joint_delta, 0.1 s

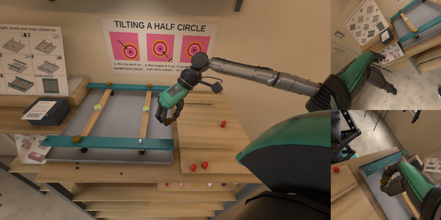R joints 59 83 -57 114 117 -69 -62, 388 -266 123, 0 0 -100, 8 100 0, 20, tips 15 29 124, 24 64 126, 6 64 125, -10 43 56, -22 42 51. L joints 57 105 -44 130 98 -54 9, 398 323 218, 0 -1 -100, -93 37 0, 96, tips 15 12 123, 21 -106 124, 4 -106 125, -13 -107 122, -28 -104 102. Torso joints 280. Base. Head -33 38. Camera 111 -47 491, 60 -43 -67, -54 -84 5

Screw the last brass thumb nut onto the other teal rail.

R560433444525463508552485t501515496i499492498m500493497r500500500l500500500 L500500500500500500500500 B500500500
